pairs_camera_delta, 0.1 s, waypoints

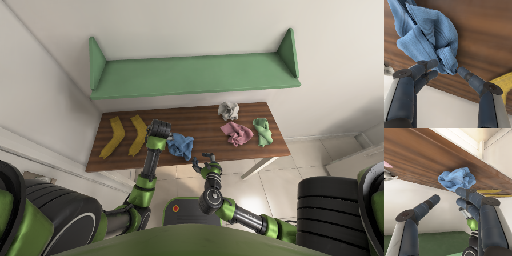R 42 150 716, -36 -30 88, -80 59 -12, 29, tips 0 -24 145, 12 23 147, -12 23 147. L -148 63 814, 23 19 96, -96 21 19, 37, tips 0 28 145, 12 -26 146, -12 -26 147. Base. Camera 1611, 0 -52 -85

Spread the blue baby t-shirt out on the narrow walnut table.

R: position x=+0 y=+0 z=+0 rotation rx=+0.5 ry=+0.0 rz=+0.0 grip=+1 thumb thumb_x=+0 thumb_y=+0 thumb_z=+0 index index_x=+0 index_y=+0 index_z=+0 middle middle_x=+0 middle_y=+1 middle_z=+0 | L: position x=+2 y=+7 z=+21 rotation rx=+0.7 ry=+1.9 rz=-3.5 grip=+1 thumb thumb_x=+0 thumb_y=+0 thumb_z=+0 index index_x=+0 index_y=+0 index_z=+0 middle middle_x=+0 middle_y=+0 middle_z=+0
